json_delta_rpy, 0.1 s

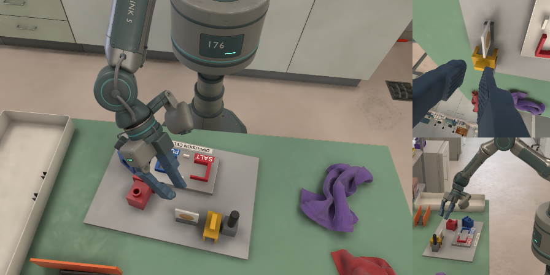R 688 -153 157, 42 43 -80, -81 58 -12, 22. Camera 970 -149 760, -56 9 -83, 6 100 7

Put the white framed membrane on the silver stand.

{"arm": {"position": {"x": 3.9, "y": -2.4, "z": -8.2}, "rotation": {"roll": 0.0, "pitch": 1.5, "yaw": 4.2}}}
